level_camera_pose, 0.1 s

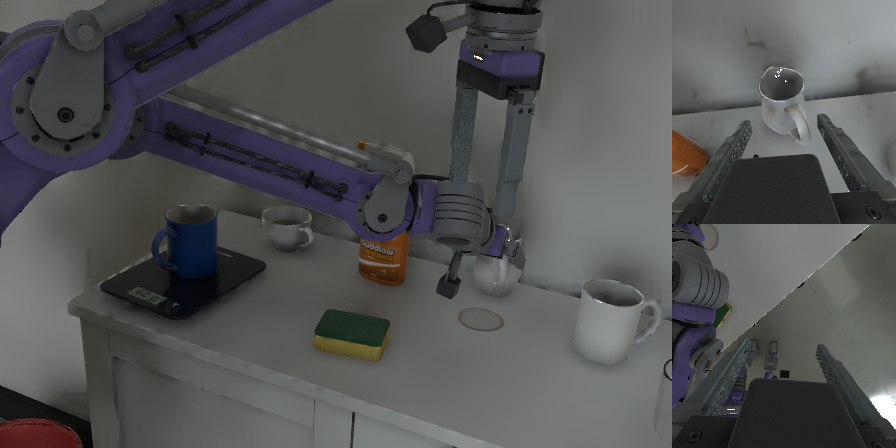R 156 259 694, 0 100 0, 33 0 -94, 80. L 257 490 1020, 39 57 72, 88 -1 -47, 80. Camera 577, 2 40 91, 100 -5 0
R539565423500600500533500406080 L564623505539557572588499453080

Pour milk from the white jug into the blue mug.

L562615500539557572589499453080
